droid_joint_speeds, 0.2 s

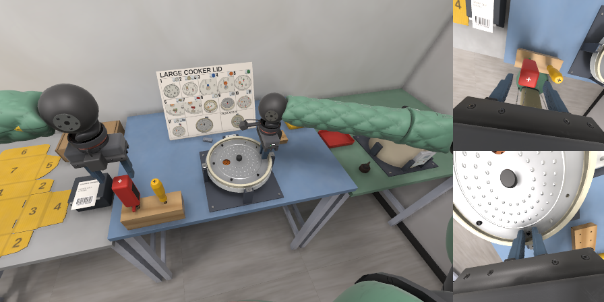R joints 64 57 -78 123 72 -88 -24, 621 -237 105, 0 0 -100, 100 -3 0, 16. L joints 94 61 -97 142 -92 86 -96, 493 214 251, 0 0 -100, 6 -100 0, 62. Torso joints 781. Base. Head -10 48. Camera 140 -13 688, 66 -11 -74, -17 -99 0

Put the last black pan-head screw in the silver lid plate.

[0.08, 0.02, 0.08, 0.02, 0.13, -0.10, 0.02, 0.86, 0.00, 0.00, 0.00, 0.00, 0.00, 0.00, 0.00, 0.43, 0.000, 0.000, 0.000, 0.00, 0.00, 0.00]
